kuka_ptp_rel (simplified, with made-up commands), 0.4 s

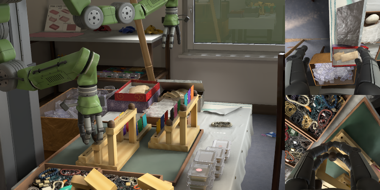R joints 4 -32 47 94 127 138 -13, 368 -214 122, 0 0 -100, -73 69 0, 0, tips 18 -6 146, 18 7 146, -18 17 146, -18 -17 146. L joints 57 32 48 31 123 144 155, 382 668 294, 0 0 -100, 0 -100 0, 126, tips 18 74 147, 18 -74 147, -18 -74 147, -18 74 147. Torso joints 742. Base. Camera 980 -1340 621, -34 90 -27, 94 35 -3

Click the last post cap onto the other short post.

R: PTP_REL {A1 -0.08, A2 -0.67, A3 1.75, A4 -0.07, A5 -1.43, A6 1.94, A7 -1.34}
